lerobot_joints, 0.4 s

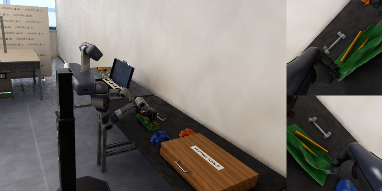R joints -50 35 50 100 -12 -80 -25, 548 -82 943, 14 1 -99, 95 30 13, 0, tips 12 45 124, 20 50 125, 4 52 126, -13 47 122, -27 49 109. L joints 43 52 -84 106 20 -76 48, 527 112 926, 13 2 -99, -98 12 -13, 0, tips 16 -40 125, 23 -52 126, 3 -47 126, -13 -47 122, -28 -49 109. Torso joints 598. Base. Camera -312 -1577 1799, 43 83 -35, 90 -43 8
{"right_j1.pos": -50.4, "right_j2.pos": 35.4, "right_j3.pos": 50.2, "right_j4.pos": 100.4, "right_j5.pos": -12.4, "right_j6.pos": -79.7, "right_j7.pos": -25.4, "right_grip.pos": 0, "right_thumb_x.pos": 12.0, "right_thumb_y.pos": 45.5, "right_thumb_z.pos": 123.8, "right_index_x.pos": 20.3, "right_index_y.pos": 49.8, "right_index_z.pos": 125.4, "right_middle_x.pos": 3.7, "right_middle_y.pos": 52.5, "right_middle_z.pos": 126.1, "right_ring_x.pos": -12.8, "right_ring_y.pos": 46.7, "right_ring_z.pos": 121.7, "right_little_x.pos": -27.3, "right_little_y.pos": 48.6, "right_little_z.pos": 109.2, "left_j1.pos": 42.7, "left_j2.pos": 52.0, "left_j3.pos": -83.6, "left_j4.pos": 105.5, "left_j5.pos": 19.7, "left_j6.pos": -75.5, "left_j7.pos": 48.3, "left_grip.pos": 0, "left_thumb_x.pos": 15.7, "left_thumb_y.pos": -39.9, "left_thumb_z.pos": 125.2, "left_index_x.pos": 22.7, "left_index_y.pos": -52.5, "left_index_z.pos": 126.3, "left_middle_x.pos": 3.1, "left_middle_y.pos": -47.4, "left_middle_z.pos": 125.6, "left_ring_x.pos": -12.7, "left_ring_y.pos": -47.5, "left_ring_z.pos": 122.0, "left_little_x.pos": -27.6, "left_little_y.pos": -49.2, "left_little_z.pos": 109.5, "t1.pos": 597.6, "forward.pos": 0.0, "left.pos": 0.0, "turn_left.pos": 0.0}

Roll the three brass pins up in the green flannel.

{"right_j1.pos": -55.3, "right_j2.pos": 28.9, "right_j3.pos": 52.3, "right_j4.pos": 107.1, "right_j5.pos": -9.5, "right_j6.pos": -80.1, "right_j7.pos": -23.1, "right_grip.pos": 0, "right_thumb_x.pos": 16.7, "right_thumb_y.pos": 64.2, "right_thumb_z.pos": 116.1, "right_index_x.pos": 19.4, "right_index_y.pos": 37.6, "right_index_z.pos": 120.0, "right_middle_x.pos": 4.9, "right_middle_y.pos": 46.1, "right_middle_z.pos": 122.5, "right_ring_x.pos": -12.8, "right_ring_y.pos": 46.6, "right_ring_z.pos": 121.7, "right_little_x.pos": -28.0, "right_little_y.pos": 49.5, "right_little_z.pos": 109.1, "left_j1.pos": 45.6, "left_j2.pos": 49.6, "left_j3.pos": -87.2, "left_j4.pos": 110.4, "left_j5.pos": 16.1, "left_j6.pos": -77.1, "left_j7.pos": 50.0, "left_grip.pos": 0, "left_thumb_x.pos": 17.5, "left_thumb_y.pos": -61.7, "left_thumb_z.pos": 116.5, "left_index_x.pos": 19.6, "left_index_y.pos": -39.8, "left_index_z.pos": 121.1, "left_middle_x.pos": 4.3, "left_middle_y.pos": -41.3, "left_middle_z.pos": 122.2, "left_ring_x.pos": -12.7, "left_ring_y.pos": -47.4, "left_ring_z.pos": 122.0, "left_little_x.pos": -27.0, "left_little_y.pos": -48.9, "left_little_z.pos": 109.4, "t1.pos": 597.3, "forward.pos": 0.0, "left.pos": 0.1, "turn_left.pos": 0.0}
